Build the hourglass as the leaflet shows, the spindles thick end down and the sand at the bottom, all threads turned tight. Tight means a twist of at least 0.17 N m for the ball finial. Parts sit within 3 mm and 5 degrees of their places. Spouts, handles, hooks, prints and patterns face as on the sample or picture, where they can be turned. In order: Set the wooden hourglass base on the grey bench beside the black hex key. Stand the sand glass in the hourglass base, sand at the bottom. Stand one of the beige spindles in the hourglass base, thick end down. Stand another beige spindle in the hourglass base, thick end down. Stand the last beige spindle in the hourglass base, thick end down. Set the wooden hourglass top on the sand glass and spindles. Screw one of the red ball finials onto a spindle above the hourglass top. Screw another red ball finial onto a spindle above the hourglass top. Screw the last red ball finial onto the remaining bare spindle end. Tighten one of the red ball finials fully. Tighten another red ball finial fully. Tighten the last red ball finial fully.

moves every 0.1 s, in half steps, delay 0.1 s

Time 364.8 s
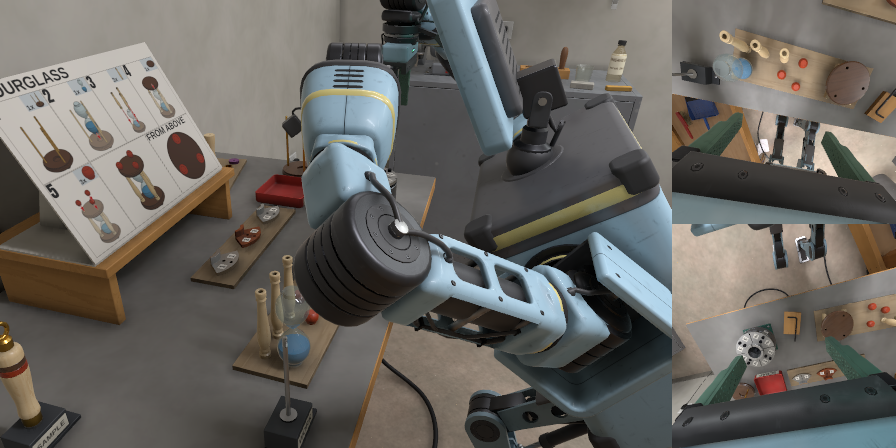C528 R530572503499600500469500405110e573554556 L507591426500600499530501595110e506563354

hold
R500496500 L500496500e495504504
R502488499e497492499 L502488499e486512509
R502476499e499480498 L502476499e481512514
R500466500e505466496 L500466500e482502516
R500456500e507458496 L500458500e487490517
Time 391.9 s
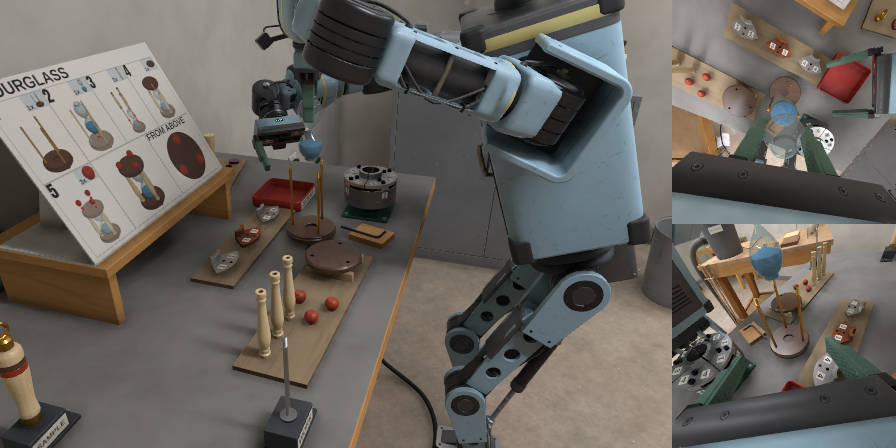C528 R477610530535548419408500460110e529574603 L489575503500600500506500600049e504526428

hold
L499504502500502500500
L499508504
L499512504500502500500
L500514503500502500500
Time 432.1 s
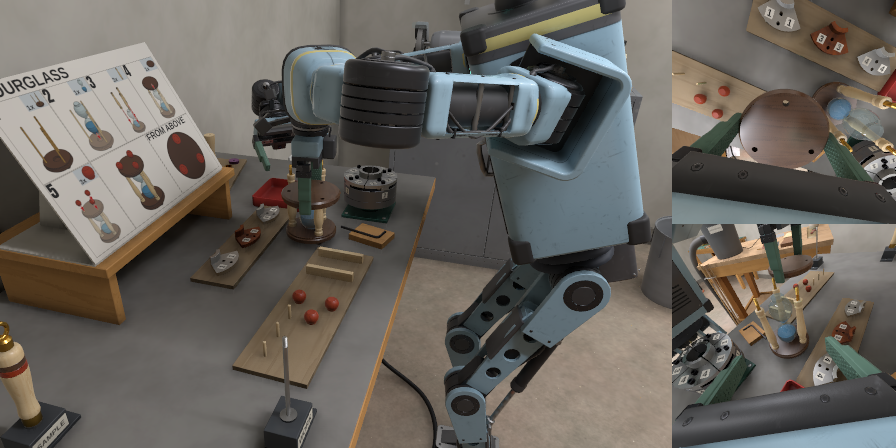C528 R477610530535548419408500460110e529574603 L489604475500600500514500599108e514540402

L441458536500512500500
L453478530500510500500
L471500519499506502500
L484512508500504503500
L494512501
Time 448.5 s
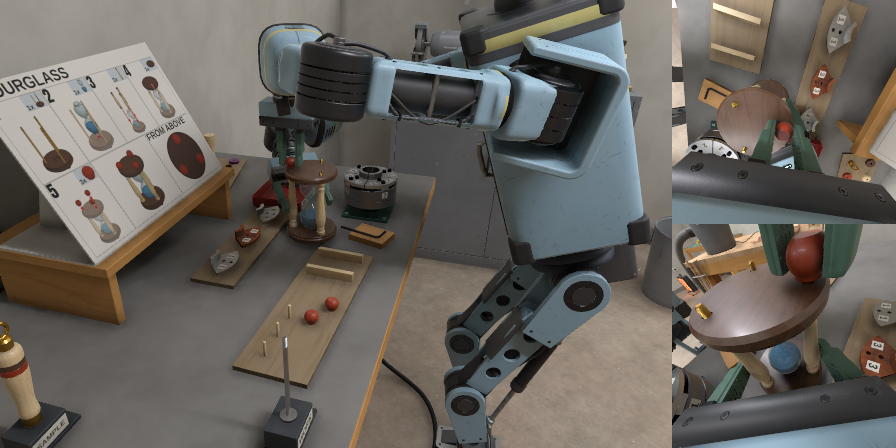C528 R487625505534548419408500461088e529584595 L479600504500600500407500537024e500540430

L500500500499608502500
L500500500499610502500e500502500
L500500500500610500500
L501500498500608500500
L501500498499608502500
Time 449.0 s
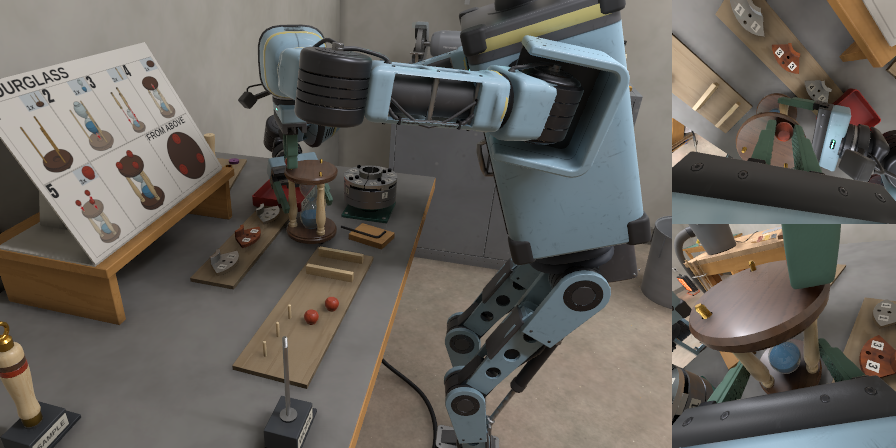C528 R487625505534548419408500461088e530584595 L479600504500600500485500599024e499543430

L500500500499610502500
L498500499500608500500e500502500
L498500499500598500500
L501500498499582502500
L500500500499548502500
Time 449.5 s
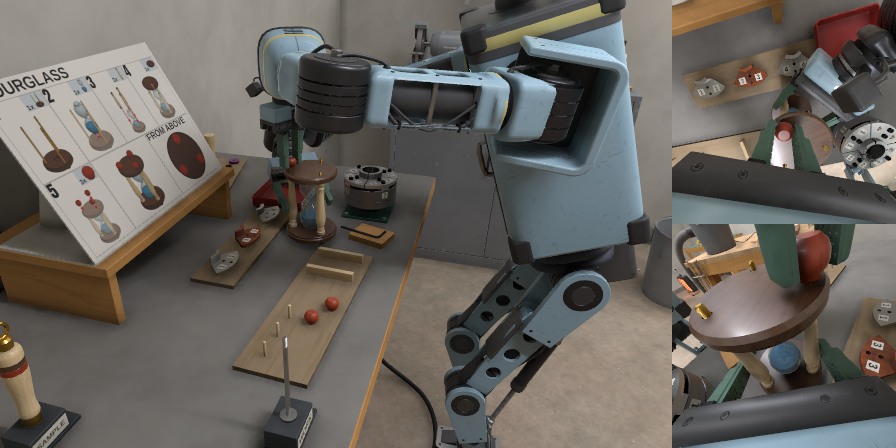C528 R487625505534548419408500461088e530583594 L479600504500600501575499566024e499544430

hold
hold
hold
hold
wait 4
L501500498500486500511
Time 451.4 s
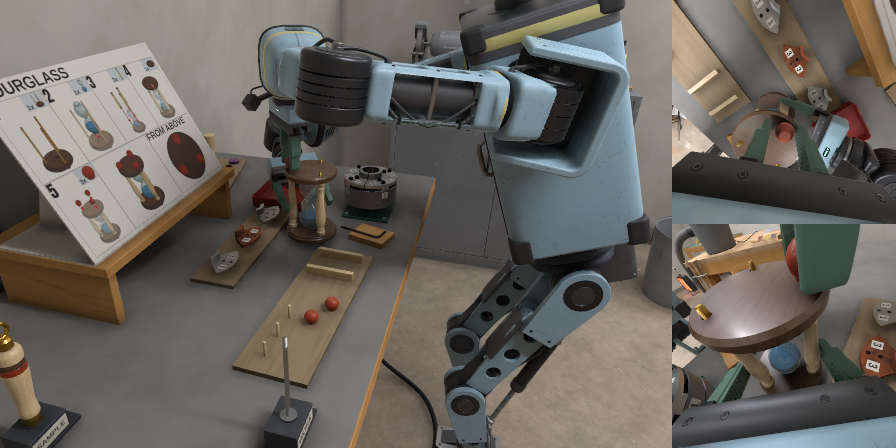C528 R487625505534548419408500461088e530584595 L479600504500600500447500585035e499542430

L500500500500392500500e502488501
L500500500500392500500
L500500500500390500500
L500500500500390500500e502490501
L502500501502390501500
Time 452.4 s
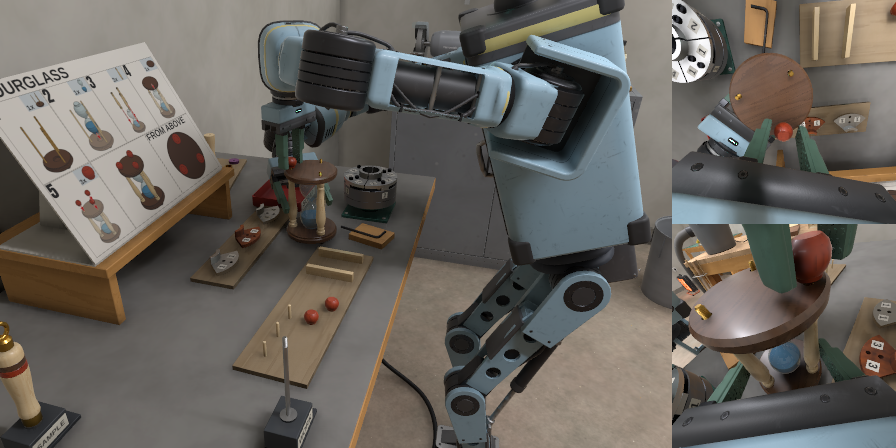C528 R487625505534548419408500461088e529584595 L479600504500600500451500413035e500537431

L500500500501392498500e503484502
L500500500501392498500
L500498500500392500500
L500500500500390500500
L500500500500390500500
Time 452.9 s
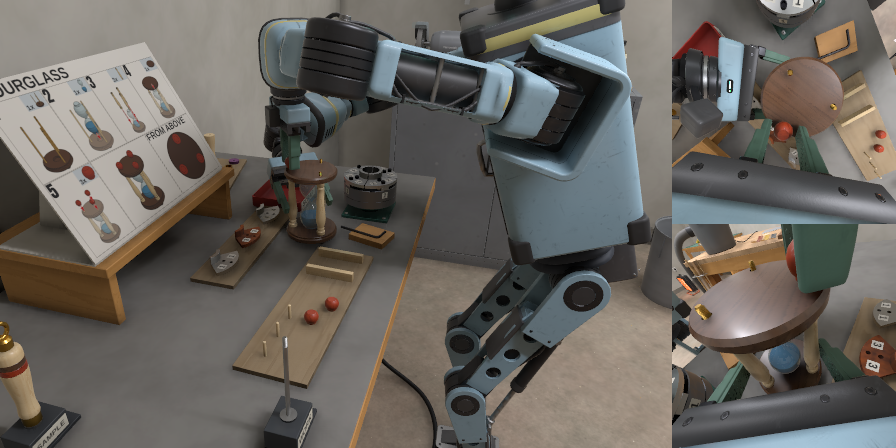C528 R487625505534548419408500461088e529584595 L479600504500600500550500413035e501534431

L500500500500392500500e505480504
L500500500500396500500
L500500500501422498500
L500500500501456498479
L500500500500496500500
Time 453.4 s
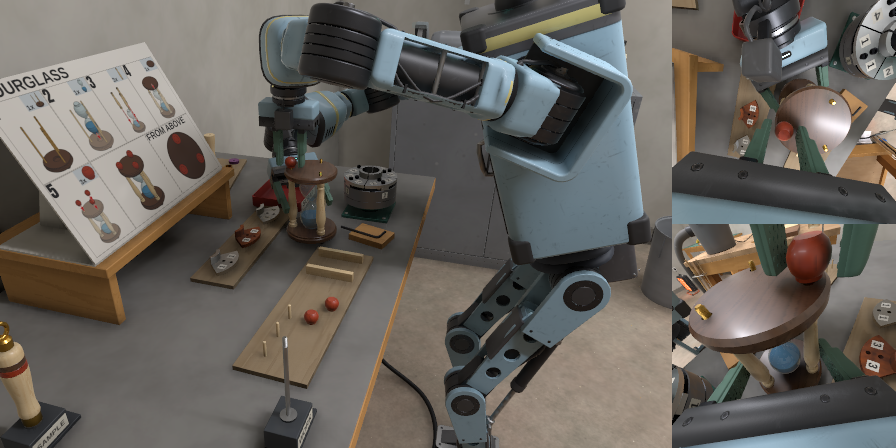C528 R487625505534548419408500461088e530584595 L479600504500600500598500482034e502530432

L500500500499530502500
L500500500500568500500
L500500500500596500500
L500500500500608500500
L503500500499608502500e499508494
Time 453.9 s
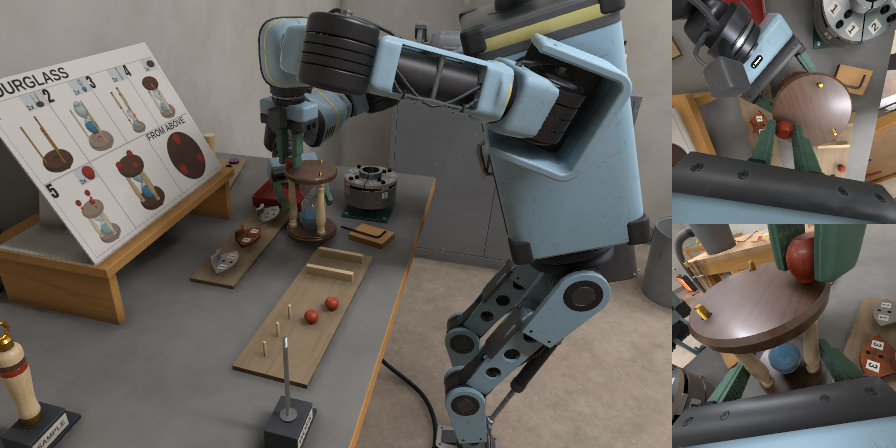C528 R487625505534548419408500461088e530584595 L478600504500600500575500434024e501532432

L501500498499608502500
L500502500500610500500
L500502500500610500500
L501502498499610502500e498508499
L501502498499608502500
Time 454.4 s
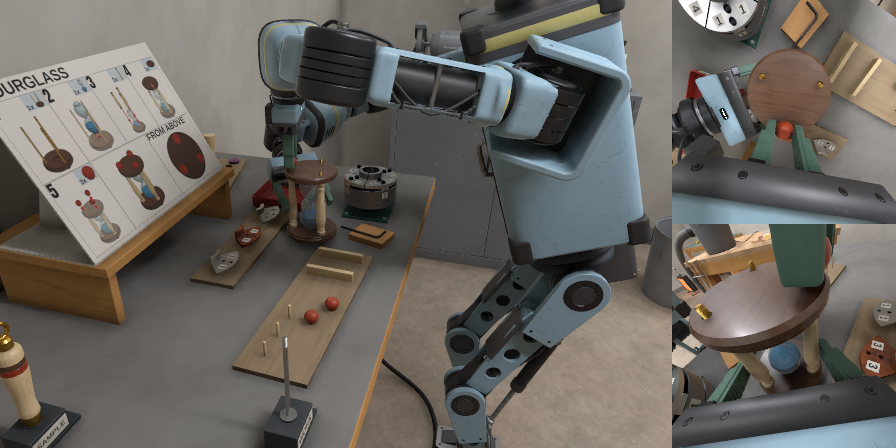C528 R487625505534548419408500461088e530584595 L478600504500600500482500402024e500536431

L501502498498608499500
L501502498498610499500
L501502498499610502500e500506497
L501502498499608502500
L500502497499610502500
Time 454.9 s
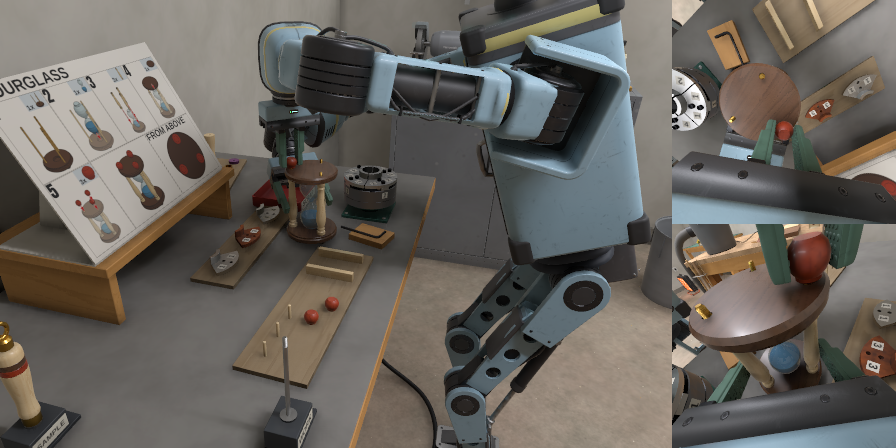C528 R487625505534548419408500461088e529584595 L479600504500600500406500466024e500539430

L500502497499610502500
L500502497497608500500
L498502499497608500500e499504502
L498502499499610502500
L500500497499610502500
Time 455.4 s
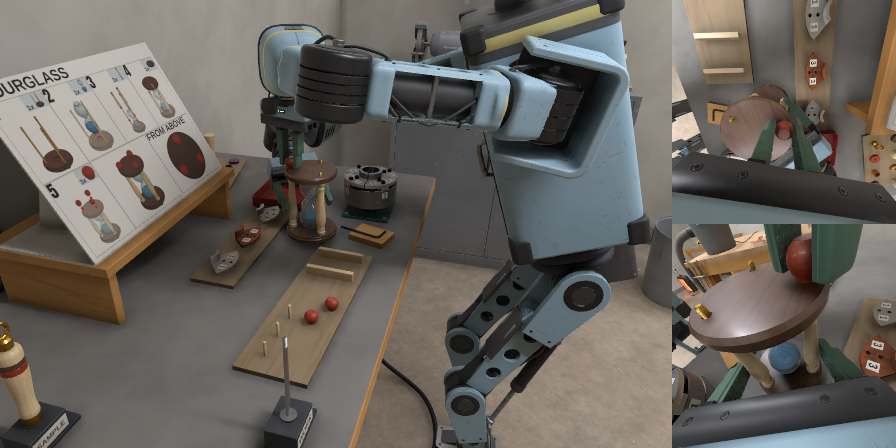C528 R487625505534548419408500461088e529584595 L479600504500600500423500564024e499541430

L500500497499608502500
L498500499500608500500e500504500
L498500499500610500500
L500500500499608502500
L500500500499608502500
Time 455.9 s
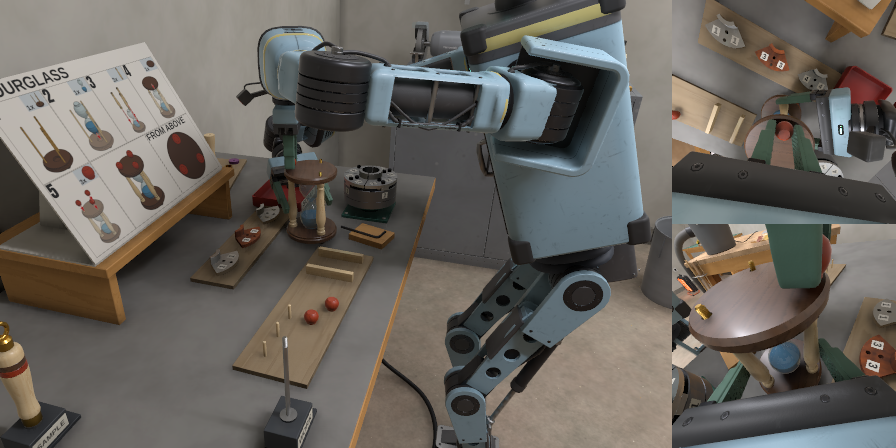C528 R487625505534548419408500461088e530583594 L479600504500600500515499599024e499543430

L500500500499610502500e499502502
L498500499499604502500
L500500500499580502500
L500500500499552502500
L500500500500526500500
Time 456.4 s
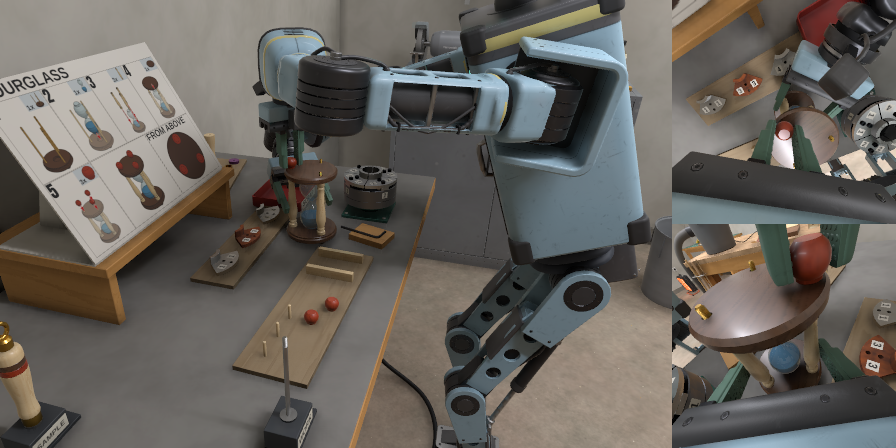C528 R487625505534548419408500461088e530584595 L479600504500600500586500551024e499545430

hold
hold
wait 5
L500500500500484500511
L500500500500462500500
L500500500500430500500
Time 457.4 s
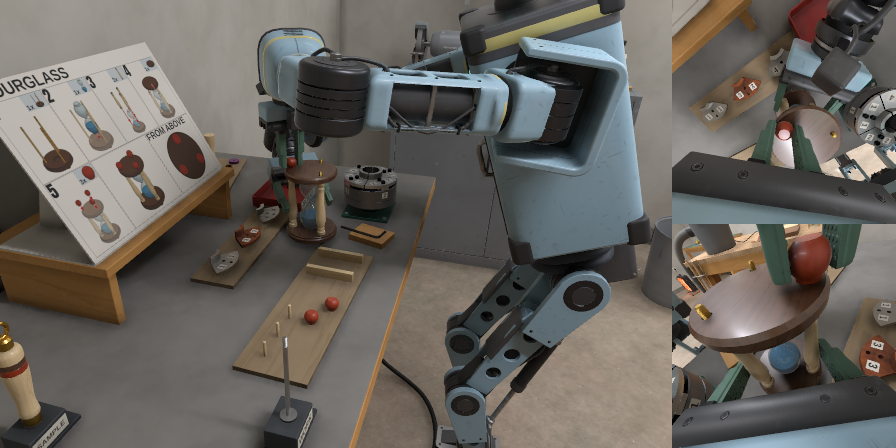C528 R487625505534548419408500461088e529584595 L479600504500600500587500549026e499545430

L500500500500404500500e500490503
L500500500500394500500
L500500500500392500500
L500500500501390498500e500492503
L500500500501390498500
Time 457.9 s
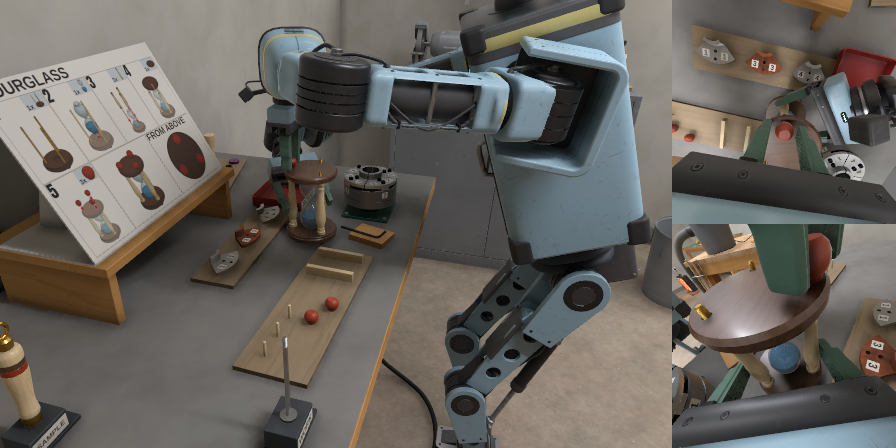C528 R487625505534548419408500461088e530584595 L479600504500600500520500598035e499544430

L500500500500392500500
L501502498500392500500
L500500500500390500500e502488501
L500500500503390500500
L502498501503392500500
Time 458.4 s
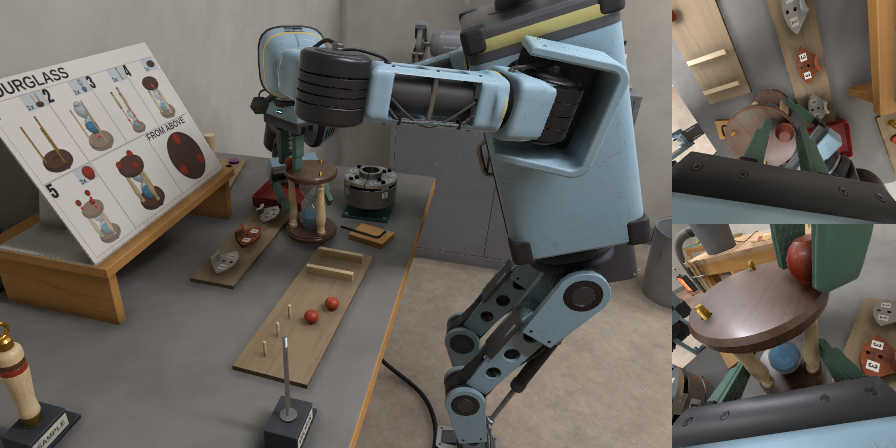C528 R487625505534548419408500461088e530584595 L479600504500600499425500567035e499542430

L501500498500392500500
L500500500500392500500e501486506
L499500502501390498500
L500500500501390498500
L500500500500392500500
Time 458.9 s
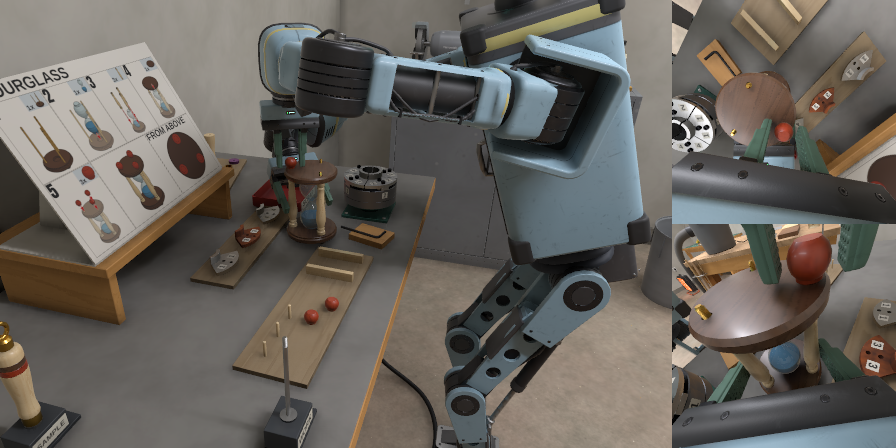C528 R487625505534548419408500461088e530584595 L479600504500600500405500470035e500539430

L500500500500390500500e502484504
L502500501500390500500
L502498501500392500500
L500500500501392498500
L500500500501392498500e504486498
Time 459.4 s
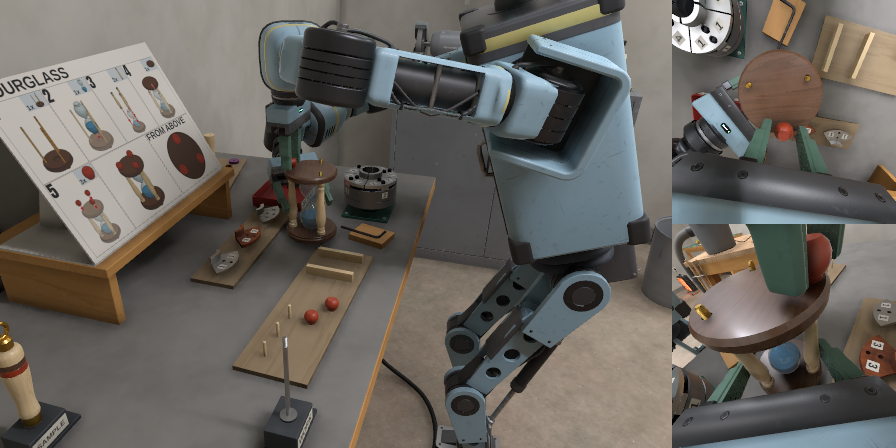C528 R487625505534548419408500461088e529584595 L479600504500600500478500403035e500536431

L500500500500390500500
L500498500500390500500
L500500500500392500500
L500500500500390500500e503486502
L500500500501396498500
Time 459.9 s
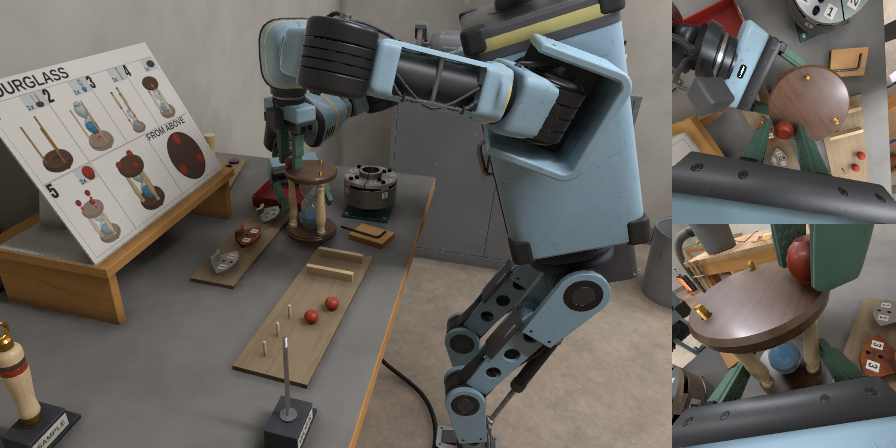C528 R487625505534548419408500461088e530584595 L479600504500600500572500431035e501533432

L501500498501420498500
L500500500500452500479
L500500500500492500500
L500500500500528500500e500500500
L500500500500568500500
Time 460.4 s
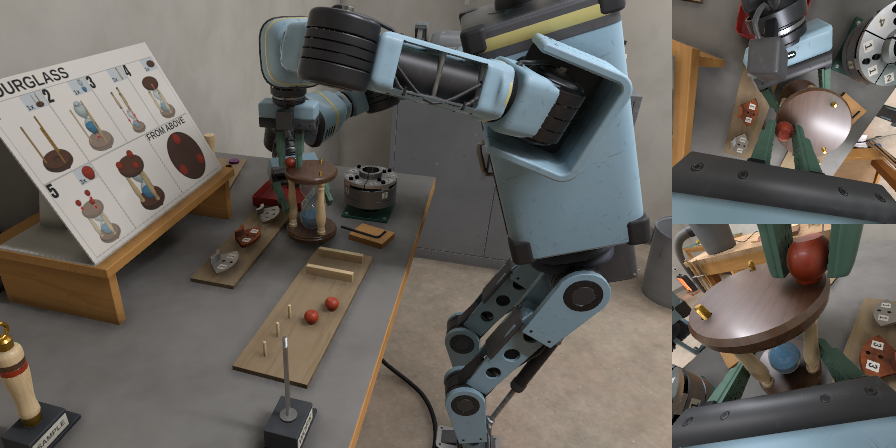C528 R487625505534548419408500461088e530584595 L479600504500600500598500483024e501531432

L500500500499596502500
L500500500499608502500
L500500500500608500500e499508494
L500500500500608500500
L501500498499610502500
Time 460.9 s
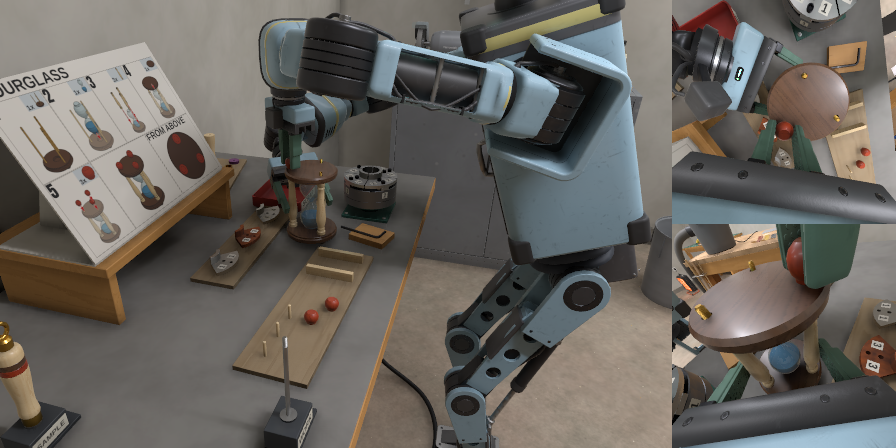C528 R487625505534548419408500461088e530584595 L479600504500600500552500415024e501534431

L501500498499610502500
L501500498500610500500
L500500500500608500500e498508499
L500500500497608500500
L500500500499610502500
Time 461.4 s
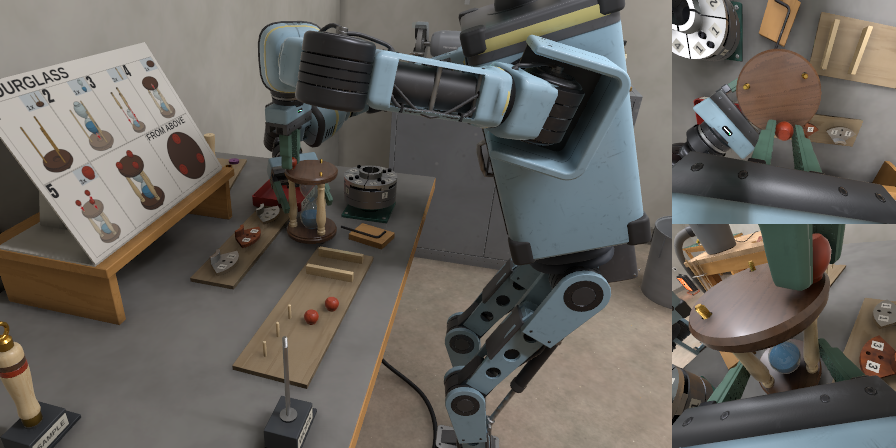C528 R487625505534548419408500461088e529584595 L479600504500600501453501412024e500537430

L501500498499610502500
L500500497499608502500e500508497
L498500499499608502500
L498500499499610502500
L500500500499610502500e499504502
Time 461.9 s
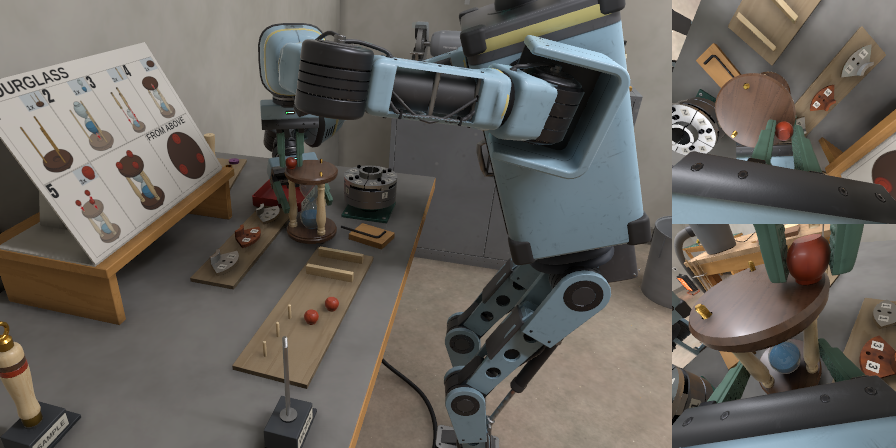C528 R487625505534548419408500461088e529584595 L479600504500600500400500496024e500540430

L498500499499610502500
L498500499499608502500
L498500499499608502500
L498500499499610502500
L500500500500608500500e500502500
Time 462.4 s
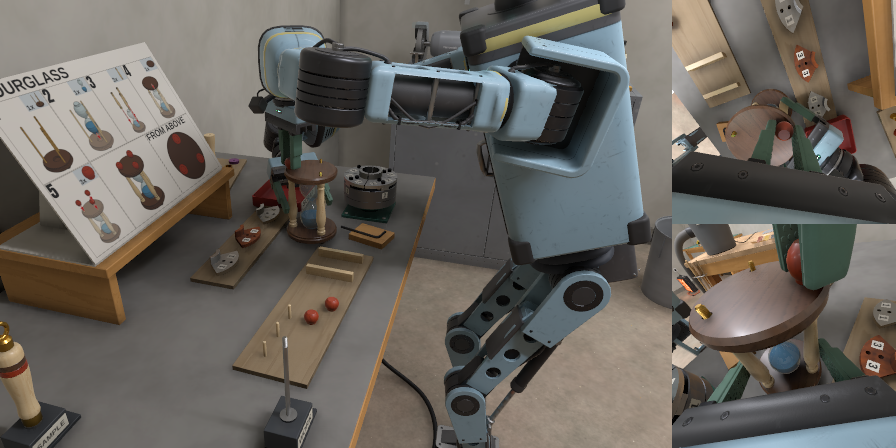C528 R487625505534548419408500461088e529584595 L479600504500600500446500584024e499543430

L500500500500608500500
L500500500499610502500
L500500500499610502500
L498500499499610502500
L498500499499604502500e500500500
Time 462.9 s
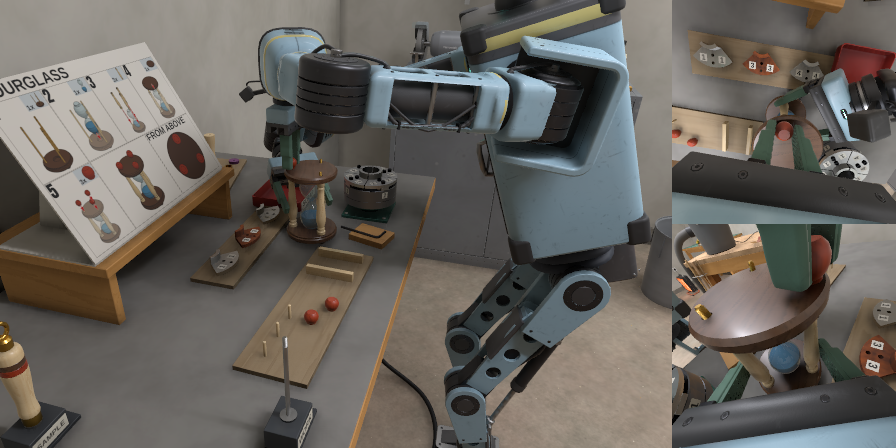C528 R487625505534548419408500461088e530584595 L479601504500600500545500590024e499545430

L500500500499580502500
L500500500499552502500
L500500500500526500500
hold
hold
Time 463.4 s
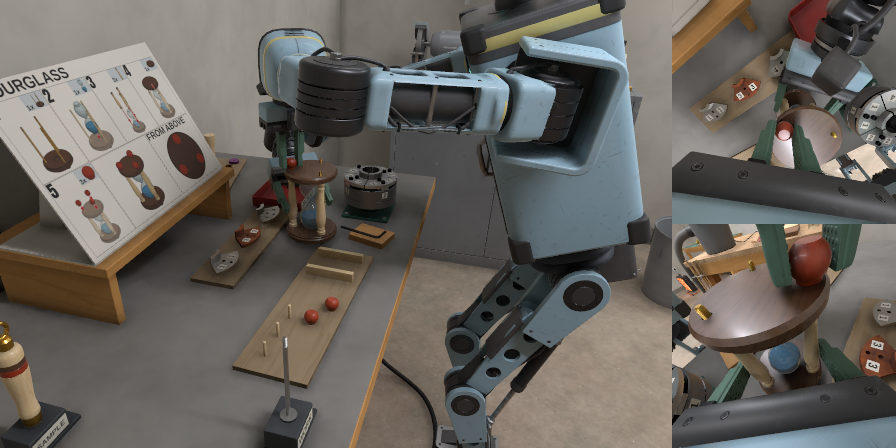C528 R487625505534548419408500461088e530584595 L479601504500600500589500545024e499545430

hold
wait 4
L500500500500484500512
L500500500500462500500
L500500500500430500500
L500500500500404500500
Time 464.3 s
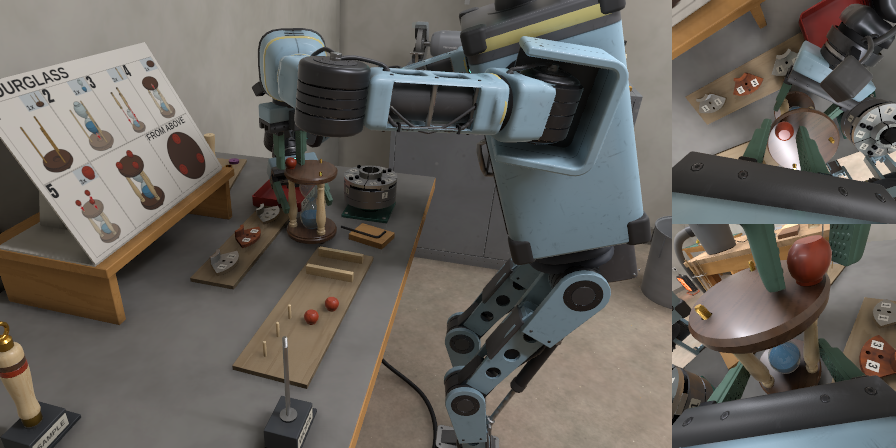C528 R487625505534548419408500461088e530584595 L479601504500600500578500562036e499545430

L500500500501394498500e500488503
L500500500501392498500
L501500498501390498500
L500500500500392500500
L500500500500390500500
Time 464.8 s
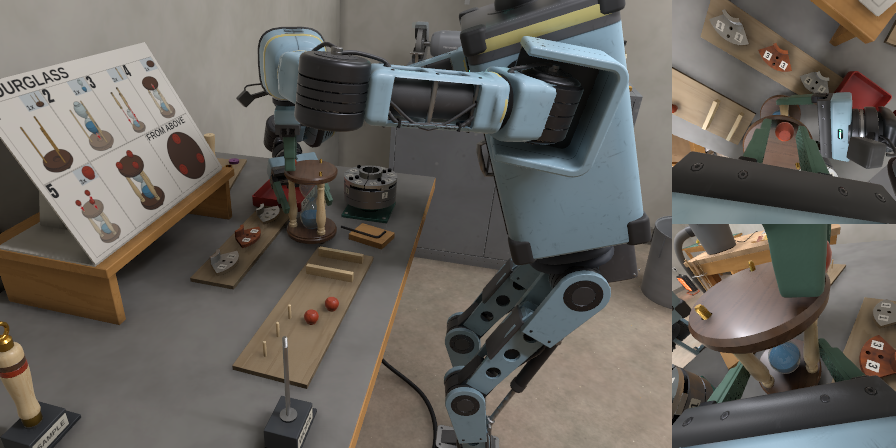C528 R487625505534548419408500461088e530584595 L479601504500600500489500599036e499543430

L500500500501390498500e502488501
L500500500501392498500
L502498501500392500500
L502500501500390500500
L500500500500390500500e502488501
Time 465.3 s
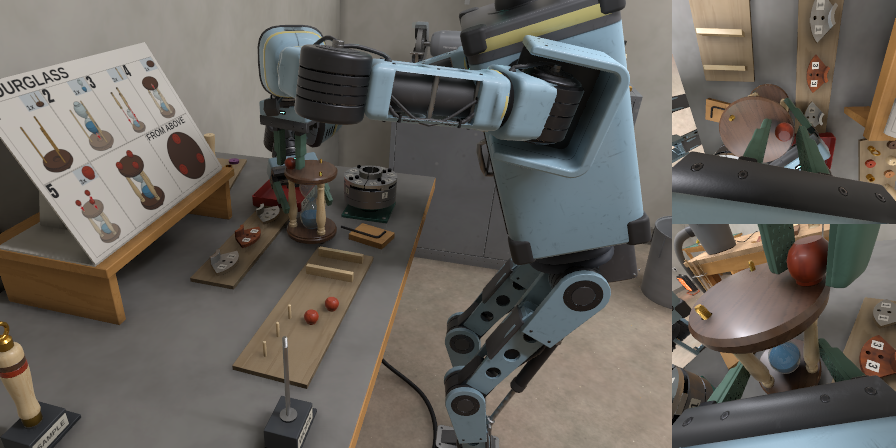C528 R487625505534548419408500461088e530584595 L479601504500600500409500541036e499541430

L500500500500390500500
L500500500502392501500
L500500500503392500500
L500498500501392498500e502488501
L500498500500390500500
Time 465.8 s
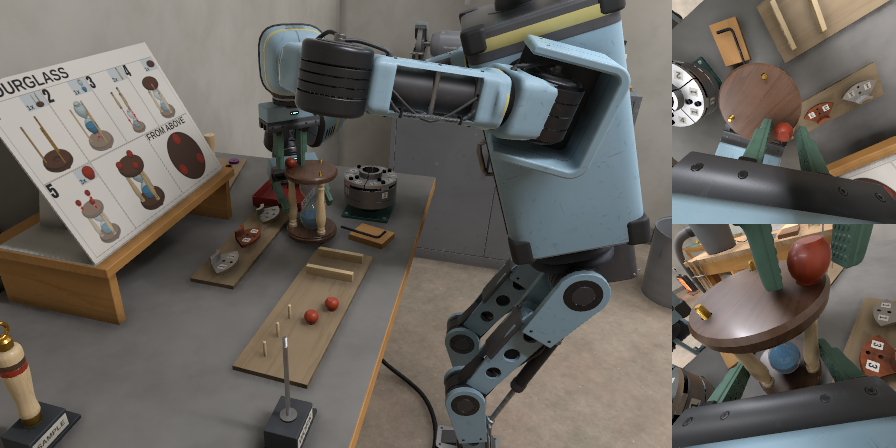C528 R487625505534548419408500461088e530584595 L479601504500600500418500442036e500539430

L500500500500390500500
L500500500501392498500e503488500
L500500500501392498500
L502500501500390500500
L502500501500390500500
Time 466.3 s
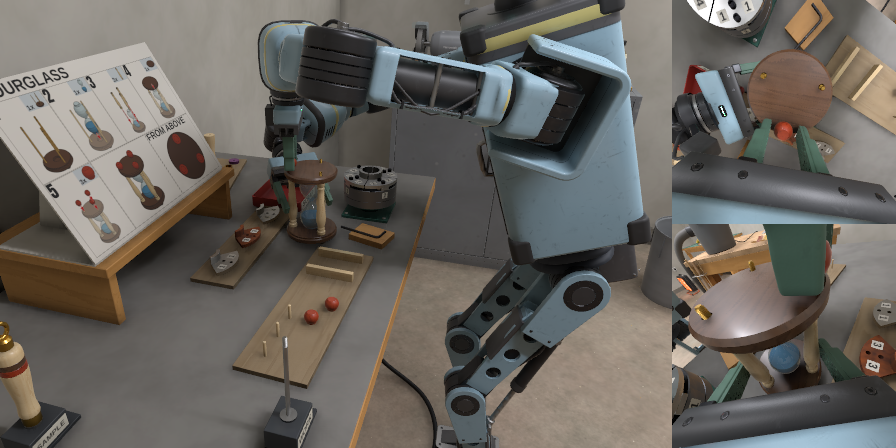C528 R487625505534548419408500461088e530584595 L479600504500600500509500400036e500536431

L500500500500392500500e503484502
L500500500500392500500
L500500500501392498500
L500500500501396498500
L498500499500420500500e504484501
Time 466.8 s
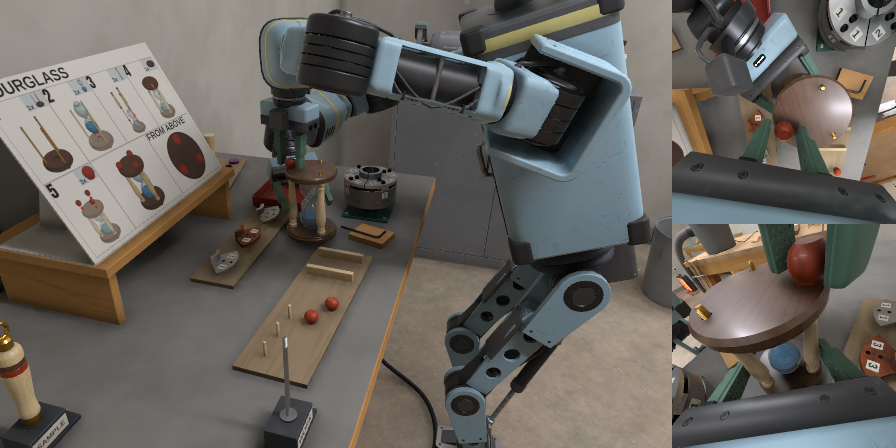C528 R487625505534548419408500461088e529584595 L479601504500600500590500456036e501533432

L500500500500450500478
L502498501500492500500
L500500500500530500500
L500500500500568500500
L500500500500596500500
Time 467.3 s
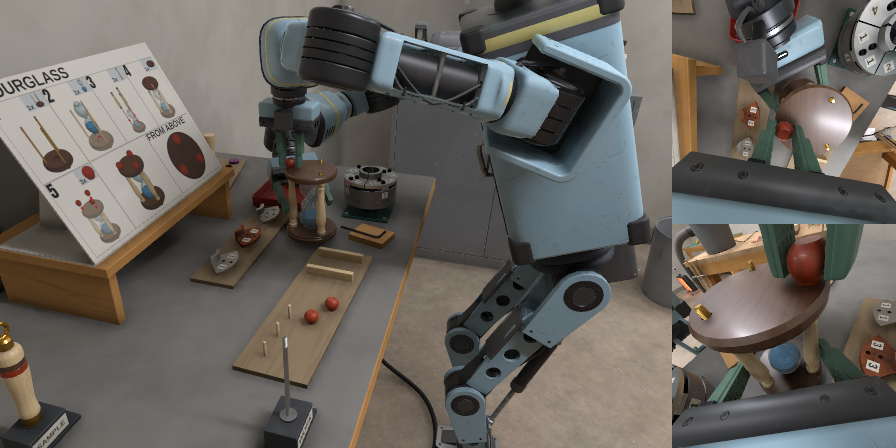C528 R487625505534548419408500461088e529584595 L479600504500600500595500468024e501531432

L500500500500606500500
L500500500499608502500e498508499
L501500498499608502500
L501500498499610502500
L500502500500610500500
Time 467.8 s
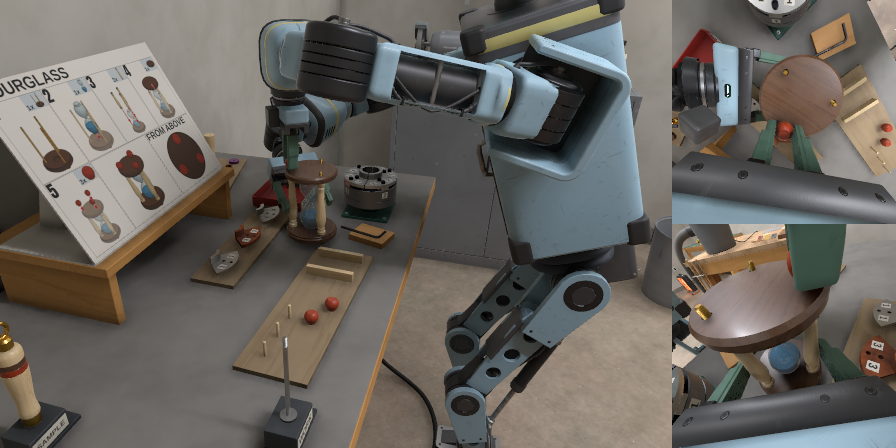C528 R487625505534548419408500461088e529584595 L479600504500600500523500403023e501535431

L500502500498608499500
L500502500499608502500e500506497
L501500498499610502500
L501500498499610502500
L501502498497608500500
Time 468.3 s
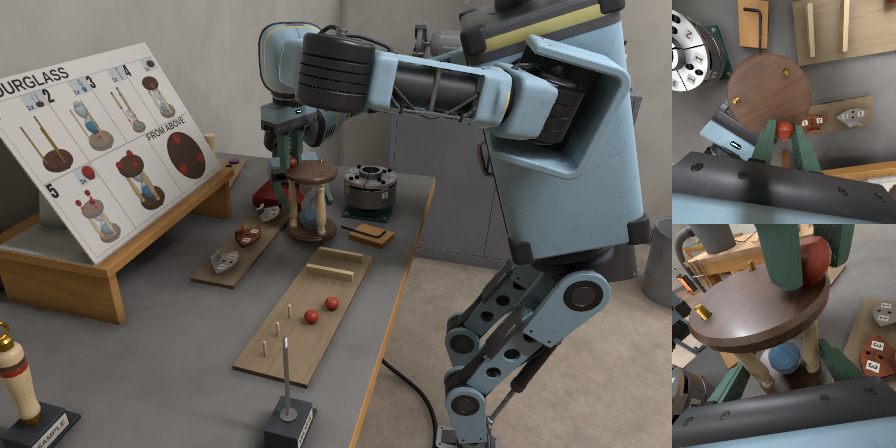C528 R487625505534548419408500461088e530584595 L479600504500600500428500431023e500538430

L498502499497608500500
L498502499500610500500e500506497
L501500498500610500500
L501500498499610502500
L500502500499608502500
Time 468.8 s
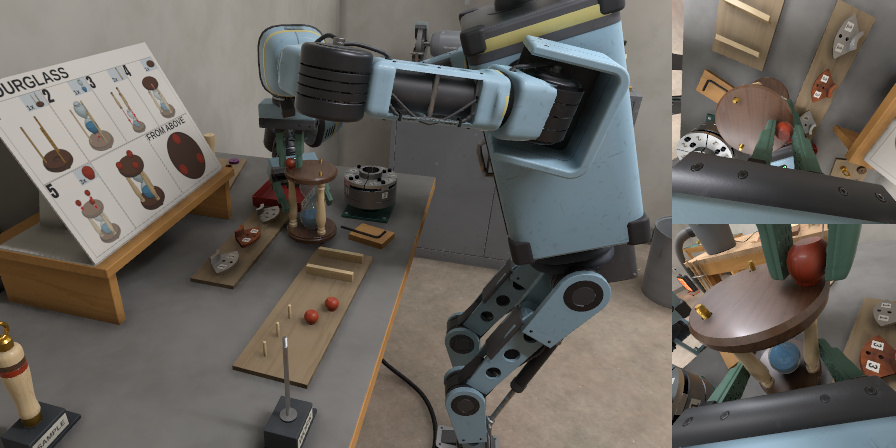C528 R487625505534548419408500461088e529584595 L479601504500600500404500527023e500541430

L498502499499608502500
L498502499499610502500e500502500
L501500498500610500500
L501500498500610500500
L500500500499610502500
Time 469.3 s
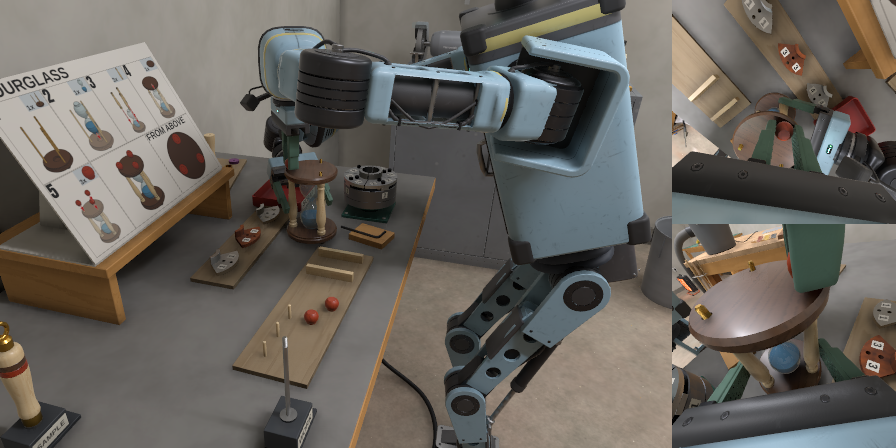C528 R487625505534548419408500461088e530584595 L479601504500600500474500597023e499543430

L498500499499608502500
L500500500499608502500e500502500
L500500500499608502500
L500500500497606500500
L498500499497582500500
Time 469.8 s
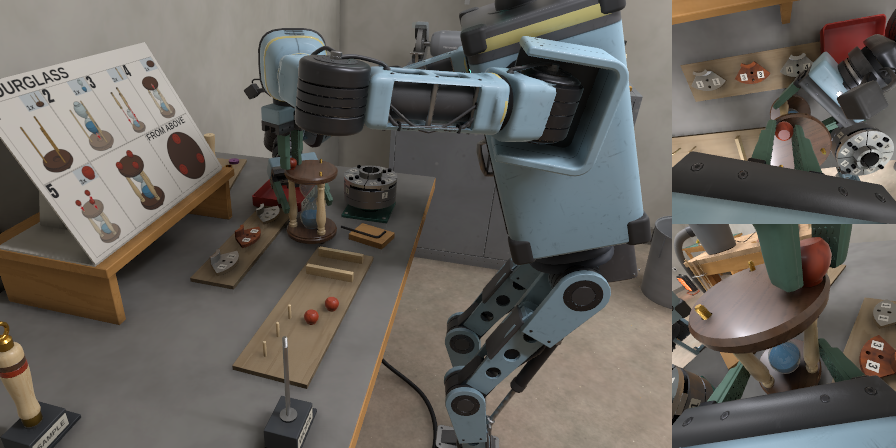C528 R487625505534548419408500461088e530584595 L479601504500600500569500572023e499545430

L500500500500552500500
L500500500500524500500
hold
hold
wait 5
L500500500500474500512
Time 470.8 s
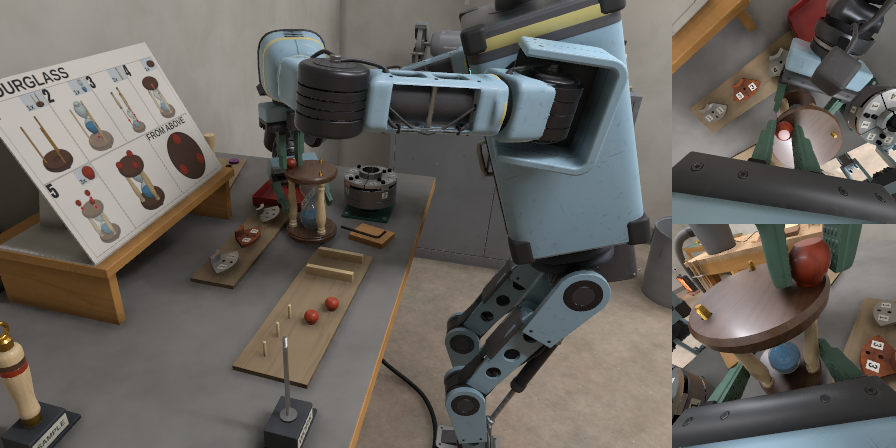C528 R487625505534548419408500461088e530584595 L479601504500600500589500545023e499546430

L500500500500442500500e501490498
L500500500500418500500
L500500500500400500500
L500500500500392500500
L500500500501392498500e501490498
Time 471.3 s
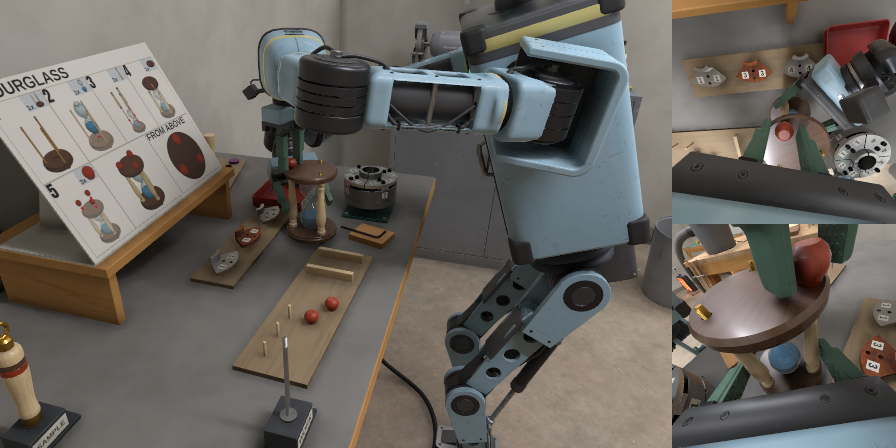C528 R487625505534548419408500461088e530584595 L479601504500600500549500587035e499545430

L500500500501390498500
L500500500500390500500
L502500501500390500500
L500500500500392500500
L500500500502392501500e503488500
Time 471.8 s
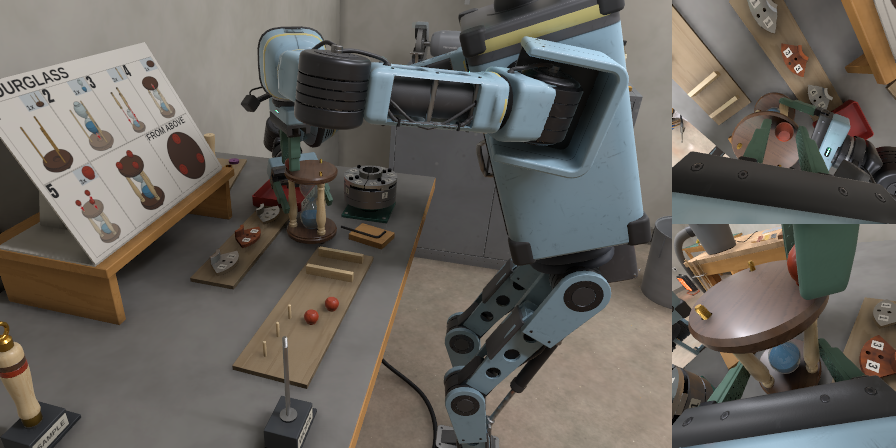C528 R487625505534548419408500461088e529584595 L479601504500600500450500587035e499543430

L500500500502392501500
L500498500501390498500
L500502500501390498500
L500500500500392500500e502488501
L500498500500390500500
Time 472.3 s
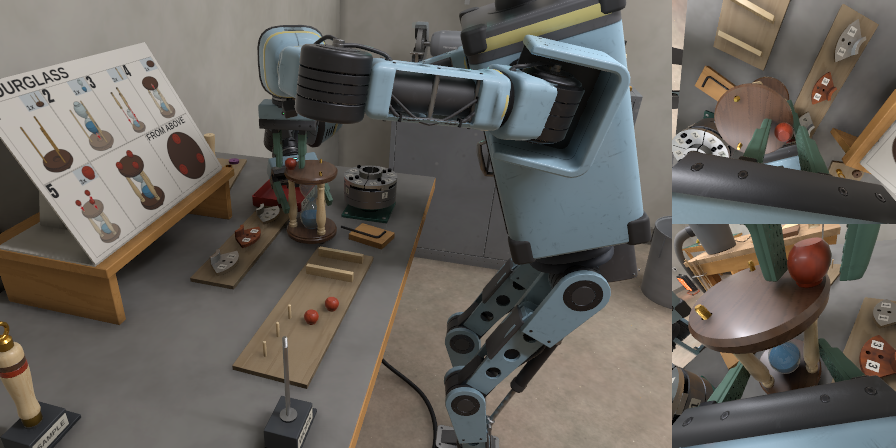C528 R487625505534548419408500461088e530583595 L479601504500600500400500501035e500541430

L500500500500390500500
L500500500501392498500e502488501
L502500501503392500500
L502500501500392500500
L500500500500390500500
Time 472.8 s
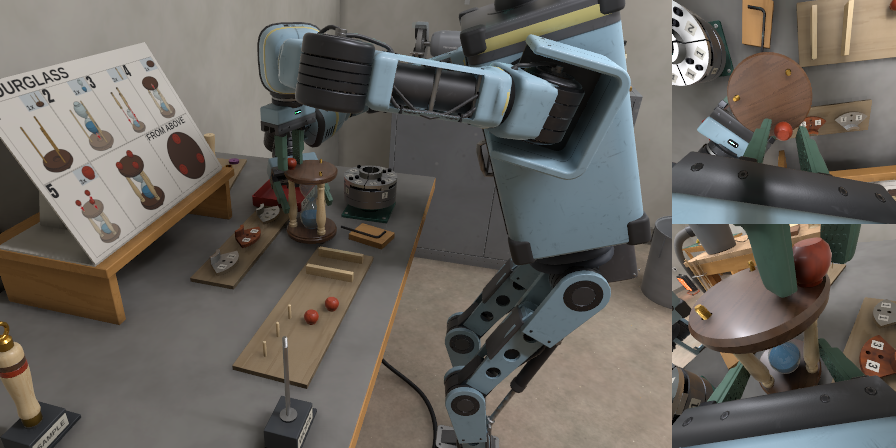C528 R487625505534548419408500461088e529584595 L479601504500600500448501415035e500538430

L500500500500394500500e502486504
L501500498500410500500
L500498500500436500479
L500500500500486500500
L500500500500538500500
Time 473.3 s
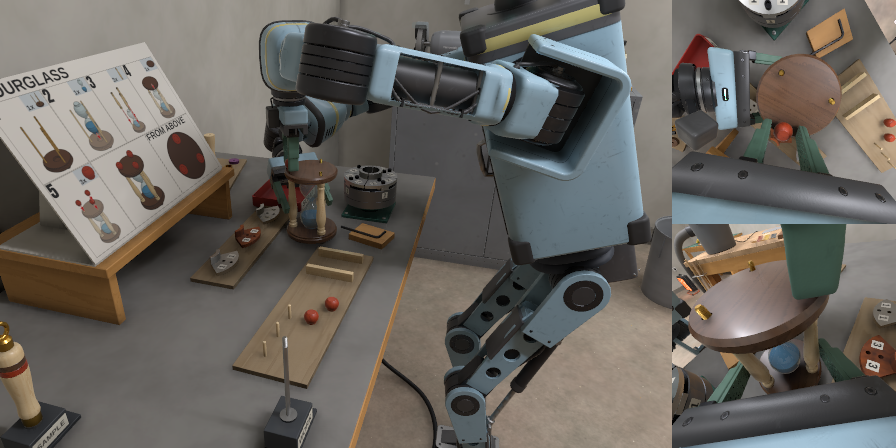C528 R487625505534548419408500461088e529584595 L479601504500600500532500405029e501535431

L500500500500578500500
L500500500500600500500
L500500500500608500500e500506497
L501500498499608502500
L501500498499608502500
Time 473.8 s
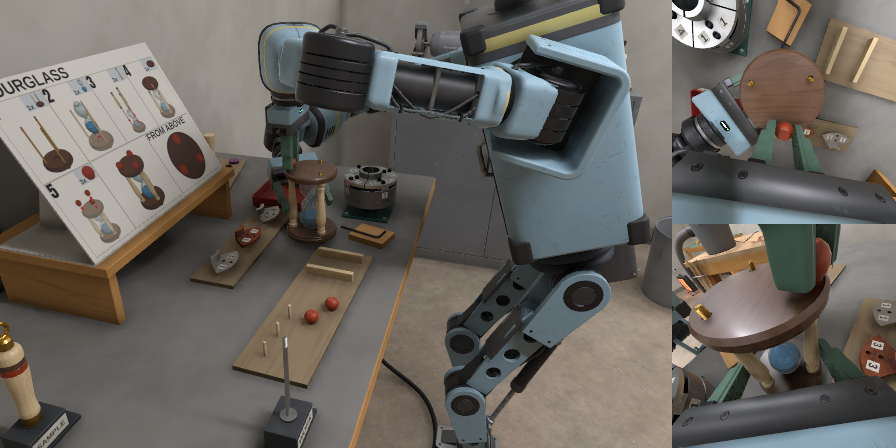C528 R487625505534548419408500461088e530584595 L479601504500600500463500407024e500537431

L498500499499610502500
L498502499498610499500
L498502499497608500500e499504502
L501500498499608502500
L501500498499610502500
